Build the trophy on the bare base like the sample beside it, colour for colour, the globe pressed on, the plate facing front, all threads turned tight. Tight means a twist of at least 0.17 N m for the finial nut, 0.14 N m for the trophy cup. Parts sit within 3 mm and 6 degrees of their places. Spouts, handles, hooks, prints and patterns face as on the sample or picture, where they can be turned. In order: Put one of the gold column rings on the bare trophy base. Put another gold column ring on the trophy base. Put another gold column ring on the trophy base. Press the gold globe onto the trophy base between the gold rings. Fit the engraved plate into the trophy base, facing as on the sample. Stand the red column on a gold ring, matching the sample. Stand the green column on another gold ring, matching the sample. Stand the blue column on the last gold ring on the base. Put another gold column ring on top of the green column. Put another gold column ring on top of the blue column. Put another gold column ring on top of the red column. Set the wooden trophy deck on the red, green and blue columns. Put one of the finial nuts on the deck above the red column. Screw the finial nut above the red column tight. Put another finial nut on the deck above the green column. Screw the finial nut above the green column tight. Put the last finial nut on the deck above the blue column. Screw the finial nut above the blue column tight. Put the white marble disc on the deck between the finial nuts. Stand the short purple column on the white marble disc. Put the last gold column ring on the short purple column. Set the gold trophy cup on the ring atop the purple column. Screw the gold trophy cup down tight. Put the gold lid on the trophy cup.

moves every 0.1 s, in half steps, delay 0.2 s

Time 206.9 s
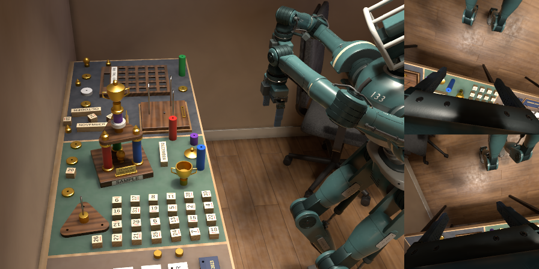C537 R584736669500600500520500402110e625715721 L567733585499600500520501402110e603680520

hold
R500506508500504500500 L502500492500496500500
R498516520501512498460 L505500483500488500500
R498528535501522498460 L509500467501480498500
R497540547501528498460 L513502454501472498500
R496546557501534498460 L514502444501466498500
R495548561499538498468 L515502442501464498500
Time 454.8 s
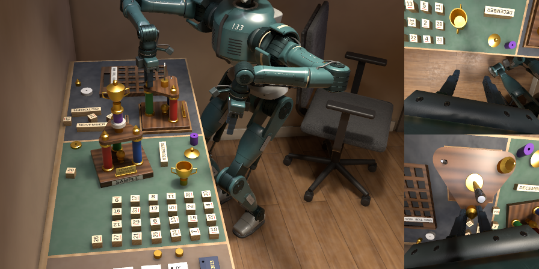C537 R459760671501600499512499401024e435706743 L535753593485599499501501600054e617704600

R500502500500610500500
R500502500500608500500
R500502500500596500510e499492502
R500502500500522500508
R500500500500440500500
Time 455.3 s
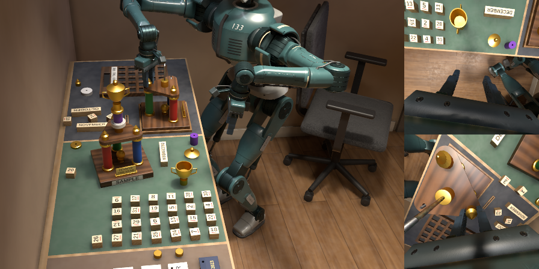C537 R459760671500600499432500427024e435704742 L535753593485599500501501600054e617703600

R500500500500398500500
R500498500500388500500
R500498500500390500500e499502502
R498500499500390500500
R500500500500390500500
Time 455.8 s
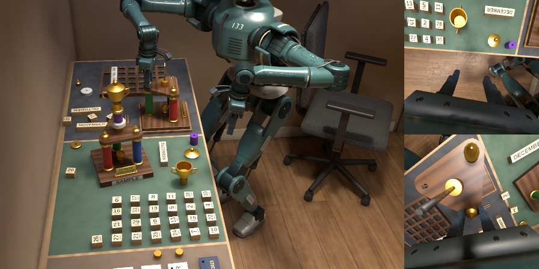C537 R459760671500600499504499400032e435706742 L535754594485599500501501600054e617703600

R500500500500390500500
R500500500500392500500
R500500500500406500489
R500500500500480500500e501496498
R500500500500560500500
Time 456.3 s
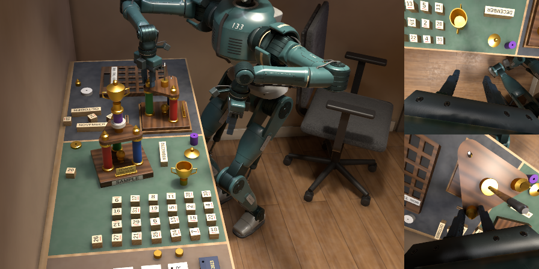C537 R459760671501600499585499447028e435708743 L535754593485599500501501600054e617703600

R500500500500602500500
R500502500500610500500
R500502500500608500495e502488501
R500502500500610500500
R500502500500610500500
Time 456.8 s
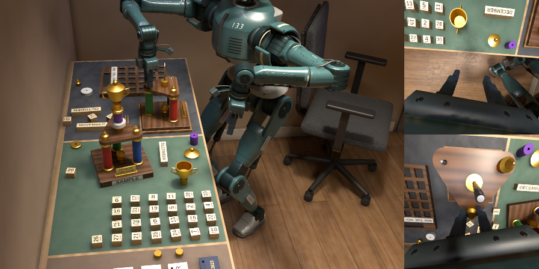C537 R459760671501600499522499402024e435706743 L535754594485599500501501600054e617703600

R500502500501610498500
R500502500501608498500
R500502500500602500500
R500502500500566500500
R498502499500526500500
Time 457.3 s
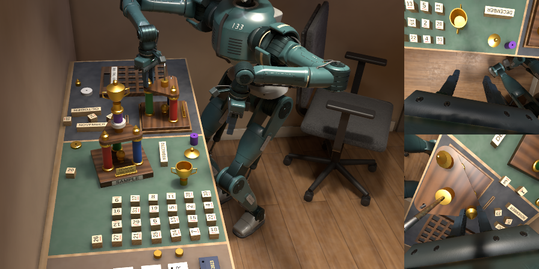C537 R459760671500600499426500433024e435705743 L535754593485599499501501600054e617703600

hold
hold
R500502500500454500510e500498500
R500502500500410500507
R500500500500390500500
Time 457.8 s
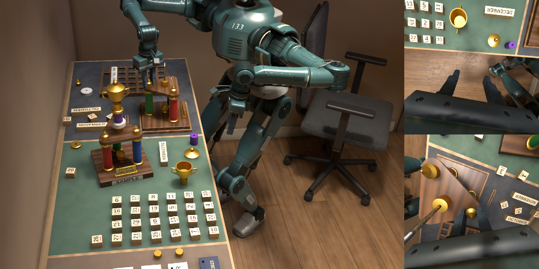C537 R459760671501600499431500428029e435705743 L535753593485599499501501600054e617703600

R500498500500390500500
R500498500500390500500
R500500500499390502500e500502500
R500500500499390502500
R500498500500388500500
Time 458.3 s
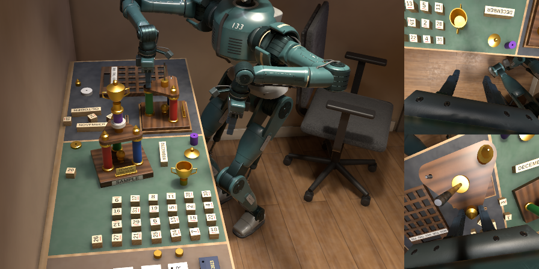C537 R459760671500600499534499406031e435706743 L535754594485599500501501600054e617703600

R500500500500390500500
R500500500500404500489
R500500500500478500500
R500500500500560500500e500492500
R500500500500602500500
